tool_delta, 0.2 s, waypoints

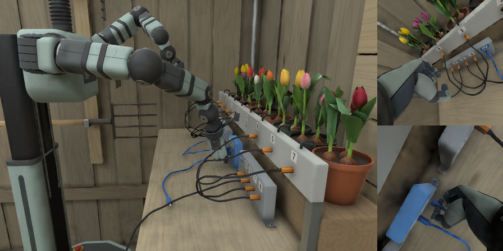R 136 353 903, 34 54 77, 0 82 -57, 2, tips 14 28 90, 16 47 92, 5 38 53, -8 36 47. L 4 162 1173, 0 100 0, -88 0 -47, 12, tips 14 -22 91, 14 -57 91, 5 -36 63, -8 -34 55. Base. Camera 1198, 0 26 97, 100 1 0

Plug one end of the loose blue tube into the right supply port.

R505499501500501500498t505524484i506477480m500500500r500500500 L500499501500500500501t500500500i500500500m500500500r500500500 B500500500
